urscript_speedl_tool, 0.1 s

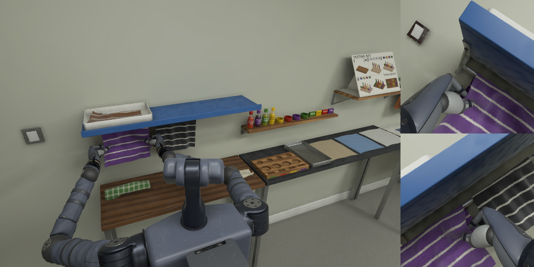R -306 634 1183, -92 13 37, 32 -29 90, 0, tips 14 40 125, 16 52 126, 6 44 66, -10 40 59, -21 40 53. L -492 638 1112, 45 13 88, 83 30 -47, 0, tips 15 -40 125, 16 -52 126, 7 -44 67, -10 -41 59, -21 -39 53. Base. Camera 1816, 0 45 89, 100 1 0

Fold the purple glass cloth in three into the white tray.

speedl(in_tool([0.025, -0.050, -0.049, 0.00, 0.00, 0.00]), a=5) # right
rq_move(253) # right
set_thumb([0.000, 0.000, 0.000]) # right
set_index([0.000, 0.000, 0.000]) # right
set_middle([0.000, 0.000, -0.009]) # right
set_ring([0.000, 0.000, 0.000]) # right
set_little([0.000, 0.000, 0.000]) # right
speedl(in_tool([0.029, 0.051, -0.061, 0.00, 0.00, 0.00]), a=5) # left
rq_move(255) # left
set_thumb([0.000, 0.000, 0.000]) # left
set_index([0.000, 0.000, 0.000]) # left
set_middle([0.000, 0.000, -0.010]) # left
set_ring([0.000, 0.000, 0.000]) # left
set_little([0.000, 0.000, 0.000]) # left
set_base([0.000, 0.000, 0.00])
